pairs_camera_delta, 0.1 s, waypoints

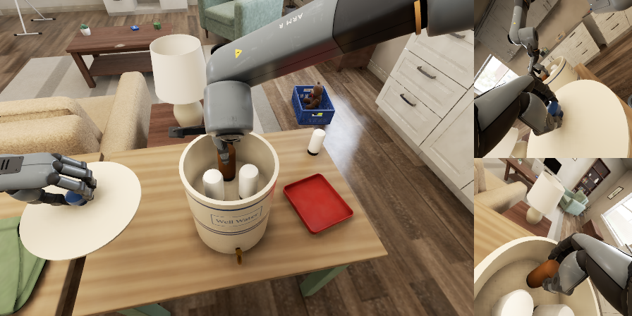R -29 -20 556, 1 65 76, -1 -76 65, 39, tips 15 18 124, 26 72 125, 6 74 125, -14 43 56. L -314 75 448, 26 49 83, -91 41 5, 25, tips 17 -26 123, 25 -67 125, 6 -68 124, -14 -62 121. Camera 678, 0 -66 -76

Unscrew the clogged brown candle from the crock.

R: position x=+0 y=+0 z=+0 rotation rx=+0.0 ry=-2.5 rz=-2.8 grip=-16 thumb thumb_x=+2 thumb_y=+13 thumb_z=-2 index index_x=-1 index_y=-7 index_z=-1 middle middle_x=+0 middle_y=-7 middle_z=-2 ring ring_x=+0 ring_y=+0 ring_z=+0 | L: position x=-1 y=-1 z=-1 rotation rx=-0.1 ry=-0.5 rz=+0.6 grip=-14 thumb thumb_x=+3 thumb_y=-25 thumb_z=-8 index index_x=-2 index_y=+21 index_z=-8 middle middle_x=+0 middle_y=+12 middle_z=-5 ring ring_x=+0 ring_y=+0 ring_z=+0
